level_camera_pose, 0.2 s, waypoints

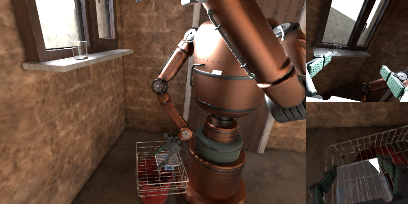R 43 756 849, -66 75 -8, -13 0 99, 115. L 10 -117 621, -54 8 84, 83 -15 54, 138. Camera 1182, 1 38 93, 100 -2 0
R511689462434575492487500599115 L503471405446508584583485554138

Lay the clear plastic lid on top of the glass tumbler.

R502673464434574493489500599110
